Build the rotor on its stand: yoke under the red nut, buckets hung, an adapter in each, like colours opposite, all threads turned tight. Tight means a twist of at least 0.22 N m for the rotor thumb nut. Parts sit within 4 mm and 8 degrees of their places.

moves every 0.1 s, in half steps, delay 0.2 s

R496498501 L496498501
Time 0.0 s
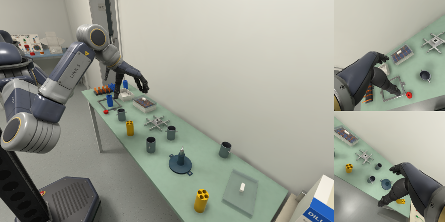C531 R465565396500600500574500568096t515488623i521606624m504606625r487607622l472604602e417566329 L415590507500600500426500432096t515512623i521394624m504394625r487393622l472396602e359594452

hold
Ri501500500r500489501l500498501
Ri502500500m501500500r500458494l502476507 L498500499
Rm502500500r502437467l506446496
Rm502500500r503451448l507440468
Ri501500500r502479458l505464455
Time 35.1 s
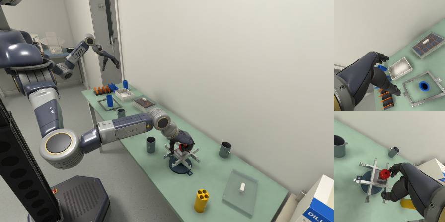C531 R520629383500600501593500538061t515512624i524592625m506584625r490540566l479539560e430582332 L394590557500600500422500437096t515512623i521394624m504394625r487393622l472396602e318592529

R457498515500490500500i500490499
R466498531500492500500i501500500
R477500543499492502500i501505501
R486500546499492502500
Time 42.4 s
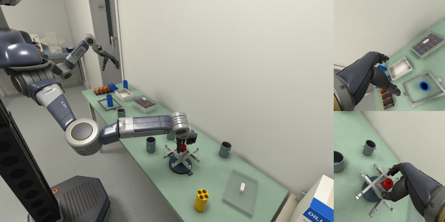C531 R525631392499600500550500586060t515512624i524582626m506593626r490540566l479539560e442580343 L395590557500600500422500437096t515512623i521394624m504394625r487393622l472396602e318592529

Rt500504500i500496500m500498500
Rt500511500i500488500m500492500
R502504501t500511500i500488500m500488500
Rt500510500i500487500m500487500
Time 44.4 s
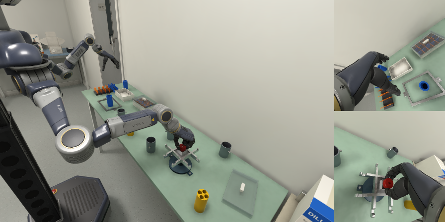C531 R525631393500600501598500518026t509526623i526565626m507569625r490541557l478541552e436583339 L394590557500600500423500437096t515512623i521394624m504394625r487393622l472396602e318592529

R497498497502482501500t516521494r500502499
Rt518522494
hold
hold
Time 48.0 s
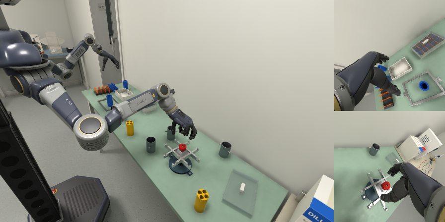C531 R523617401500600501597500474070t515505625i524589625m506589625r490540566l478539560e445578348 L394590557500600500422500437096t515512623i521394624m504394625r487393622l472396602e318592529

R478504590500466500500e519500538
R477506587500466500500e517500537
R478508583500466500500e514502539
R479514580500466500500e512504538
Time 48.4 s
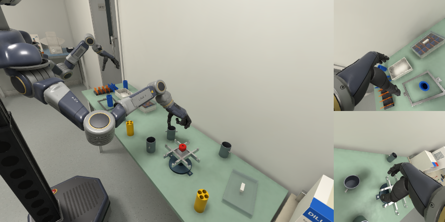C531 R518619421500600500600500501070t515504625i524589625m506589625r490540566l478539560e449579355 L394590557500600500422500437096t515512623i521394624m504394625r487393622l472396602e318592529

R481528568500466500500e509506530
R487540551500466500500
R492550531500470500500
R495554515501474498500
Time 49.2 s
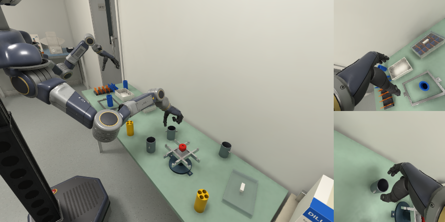C531 R513634444500600499589500546070t515504625i524589625m506589625r490540566l478539560e450584363 L394590557500600500422500437096t515512623i521394624m504394625r487393622l472396602e318592529

R498498499
hold
R498500499
R498514499
R496528499501498498500
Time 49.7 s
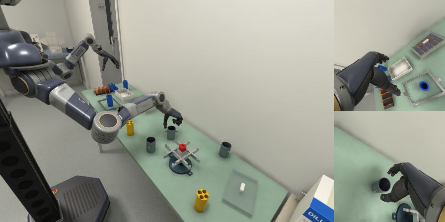C531 R513637443500600500588500548070t515504625i524589625m506589625r490540566l478539560e449585363 L394590557500600500422500437096t515512623i521394624m504394625r487393622l472396602e318592529

R497528497
R499522497e499504504
R499512497
R498502499
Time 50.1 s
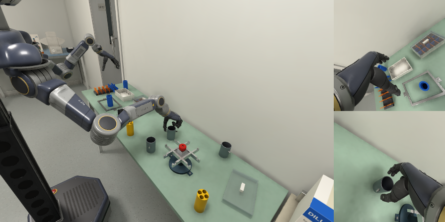C531 R513642443500600500587500549070t515504625i524589625m506589625r490540566l478539560e448588363 L394590557500600500422500437096t515512623i521394624m504394625r487393622l472396602e318592529

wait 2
Rt500504500i500496500m500496500
Rt500512500i500488500m500488500
Ri500488500m500488500
Rt500511500i500489500m500489500
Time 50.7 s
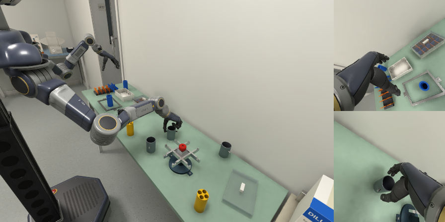C531 R513643443500600500587500549068t515505625i524588625m506588625r490540566l478539560e448588364 L394590557500600500422500437096t515512623i521394624m504394625r487393622l472396602e318592529

Rt500503500i500495500m500495500
Rt501504499i500498499m500498499
Rt501517497i499493499m500493498r500501498l501501498
Rt502529493i499488498m499488496r500500497
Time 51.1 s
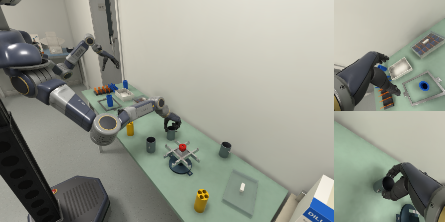C531 R513643443500600500587500549047t515514625i524576626m506576626r490540566l478539560e448588364 L394590557500600500422500437096t515512623i521394624m504394625r487393622l472396602e318592529

R498494499t502530492i498485497m499486495l501501497
R498476499500506500500t503532492i498482496m500483495r500500497
R498454499500510500500t502530492r500500497l500500498
R498428499500516500500i499483497m500484496r500500497l500500498
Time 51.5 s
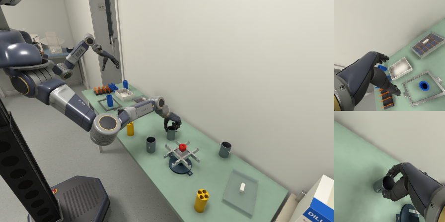C531 R513643443500600500587500549045t515517624i524577625m506576625r491540563l479540557e448588364 L394590557500600500422500437096t515512623i521394624m504394625r487393622l472396602e318592529

R499406497500520500500t502528493i499485497m499486496r500500497l500500498e521458505
R499394496500524500500t502526495i498486498m499487497l500501498e525450508
R498394489500526500500t502523495i498487498m500488497r499501497l500501498e523450508
R494402466500530500500t501522496i498488498m500489497l500501498e515456494
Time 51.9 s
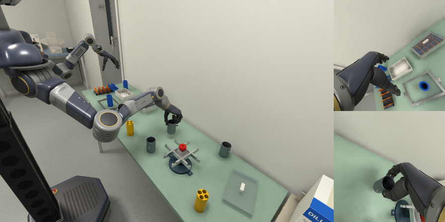C531 R513628443500600500592500538044t515516624i525576625m506576625r491540560l479540555e450582363 L394590557500600500422500437096t515512623i521394624m504394625r487393622l472396602e318592529

R493418439500534500500t501520496i499489498m501490497l500501498e505464479
R493448413499532502500t501519497i499490499m500491498r500501499e491482459
R493474396499528502500t501518497e479496444
R493492390500526500500t501520496i498490498r500502499l500500499e471506437
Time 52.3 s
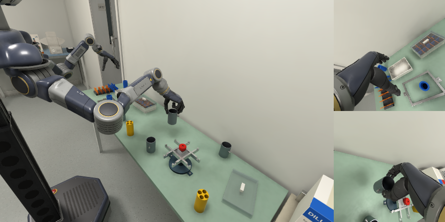C531 R513608436501600500599499516045t515516624i524576626m506575625r490541557l478541552e453573361 L394590557500600500422500437096t515512623i521394624m504394625r487393622l472396602e318592529

R493500390498526499500e466512440
R493500390497526501500t501519497e462510443
R492500392499524502500t501521496i499489498m500490497e461508447
R490502391500524500500t501523496i499488498m500489497e459508448
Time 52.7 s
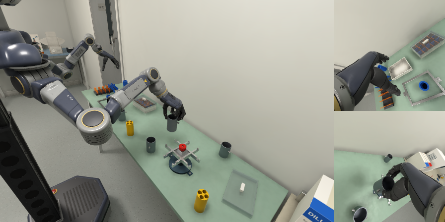C531 R512605413500600500600500495045t515516624i524576626m506576626r490543556l478542551e447574347 L394590557500600500422500437096t515512623i521394624m504394625r487393622l472396602e318592529

R491506396500526500500t501524495e458510454
R493528413500528500500e465518471
R495550439498526499500e473526487
R496552469498518499500
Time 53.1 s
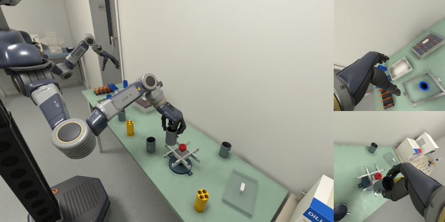C531 R510606389500600500597500476045t515516624i524576626m506575626r490543556l478542551e437576335 L394590557500600500422500437096t515512623i521394624m504394625r487393622l472396602e318592529

R498540493500512500500
R497520501
hold
R496498499498500499500
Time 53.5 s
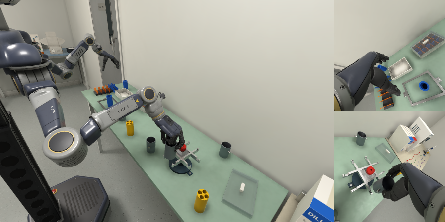C531 R510616380500600500592500461045t515516624i524576626m506576626r490543556l478542551e432582334 L394590557500600500422500437096t515512623i521394624m504394625r487393622l472396602e318592529

Rt502523496
hold
hold
R500506500
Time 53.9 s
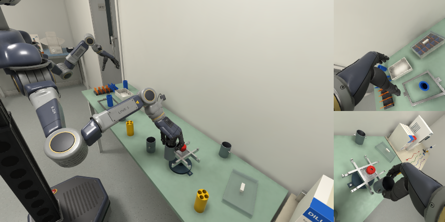C531 R510617380500600499592500461045t515516624i524576626m506576626r490543556l478542551e432582334 L394590557500600500422500437096t515512623i521394624m504394625r487393622l472396602e318592529

R500516500501500498500t501521496m501489497
R500524500
R498532499
R498542499e492516504
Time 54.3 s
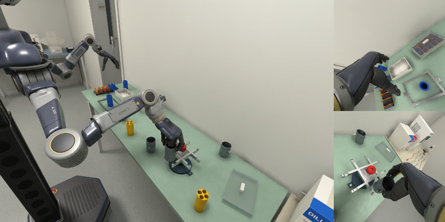C531 R510619380500600499592499461045t515516624i524576626m506575626r490543556l478542551e432583334 L394590557500600500422500437096t515512623i521394624m504394625r487393622l472396602e318592529

R498550499i498489498m500490497e490518503
R498540499e492516504
R496528499e494512504
R498520499e497510503
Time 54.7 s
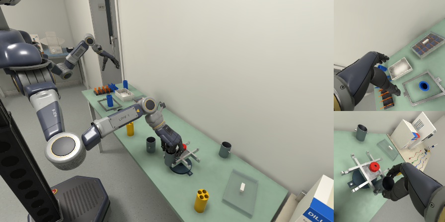C531 R510629380501600499592499461045t515516624i524576626m507576626r490543556l478542551e430587335 L394590557500600500422500437096t515512623i521394624m504394625r487393622l472396602e318592529

R498518499e497508503
hold
R498500499
hold
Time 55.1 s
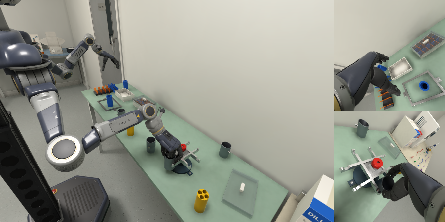C531 R510635380501600499592499461045t515516624i524576626m507576626r490543556l478542551e428590336 L394590557500600500422500437096t515512623i521394624m504394625r487393622l472396602e318592529

hold
Rt501516498i499491499m500492498
Rt500506500i500497500m500497500
Rt500499500i500501500m500501500
Rt500498500i500502500m500502500
Rt500497500i500504500m500503500
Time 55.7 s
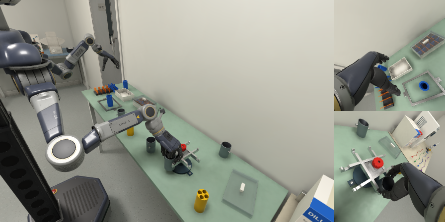C531 R510635380501600499592499461046t515515625i524576626m507576626r490543556l478542551e428590336 L394590557500600500422500437096t515512623i521394624m504394625r487393622l472396602e318592529

R498494499502498501500t500497500i500504500m500504500
R498482499502492501500t500490500i500511500m500512500r500498504l501498504
R496466499500484500500t500492500r500499504l500499503
R492452506500476500500r500500505l501498506
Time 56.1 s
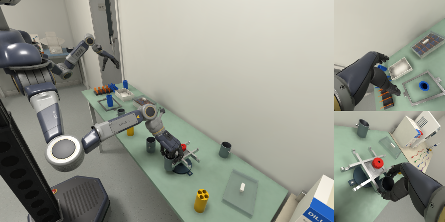C531 R510634380500600500593500462055t515511625i524581626m507580626r490543556l478542551e428590335 L394590557500600500422500437096t515512623i521394624m504394625r487393622l472396602e318592529

R487444514500470500500r500499505l500499503
R475454530500466500500r500499505l500500503e498476482
R464468545500464500500r500499503l500500502e496484486
R455484557500462500500t500501500r500500502e497494495
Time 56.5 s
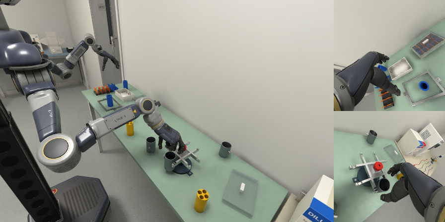C531 R508624383500600500598500481071t515504625i524589626m507590626r490541563l478539557e427586332 L394590557500600500422500437096t515512623i521394624m504394625r487393622l472396602e318592529

R450494566500462500500l501500501
R447498569500462500500l501500501
R447498569502464501500e507498504
R450502566502464501500
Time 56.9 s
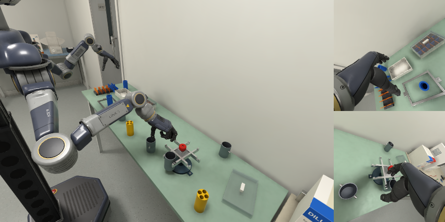C531 R499621396501600499600499510070t515504625i524589626m507590626r490541566l479539558e426584330 L394590557500600500422500437096t515512623i521394624m504394625r487393622l472396602e318592529

R452510560500462500500
R460522550499462502500
R469534540499464502500
R481546525500466500500
